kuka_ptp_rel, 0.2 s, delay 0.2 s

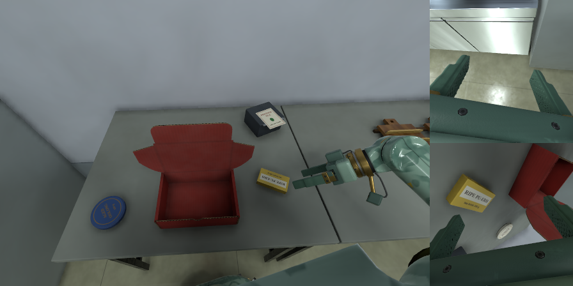R joints -25 47 27 121 121 -89 9, 329 -326 868, 27 69 -67, -43 71 56, 110. L joints 83 16 69 131 79 109 -105, 150 653 1096, -9 65 -76, 91 -26 -32, 84. Torso joints 302. Base. Head -15 51. Camera 154 -20 1332, 61 -17 -77, -27 -96 0

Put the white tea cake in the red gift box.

R: PTP_REL {A1 2.19, A2 -3.47, A3 1.17, A4 0.34, A5 -0.05, A6 -5.30, A7 -21.07}
L: PTP_REL {A1 -5.32, A2 -4.04, A3 -4.63, A4 -0.74, A5 -3.12, A6 -3.03, A7 4.25}
